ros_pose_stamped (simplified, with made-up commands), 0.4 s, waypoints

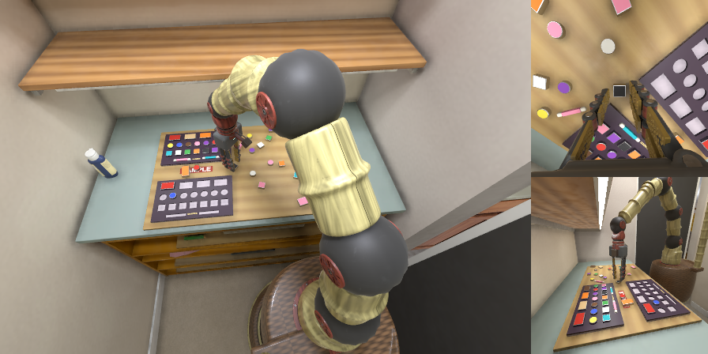R 597 142 54, 1 0 -100, -64 77 0, 36. Camera 45 173 776, 52 -15 -84, -28 -96 0
pose: {position: {x: 0.5970, y: 0.1417, z: 0.0540}, orientation: {x: -0.341, y: 0.940, z: -0.001, w: 0.004}}
gripper: {position: 0.0360}

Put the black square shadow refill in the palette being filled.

pose: {position: {x: 0.5973, y: 0.1423, z: 0.0512}, orientation: {x: -0.332, y: 0.943, z: -0.001, w: 0.003}}
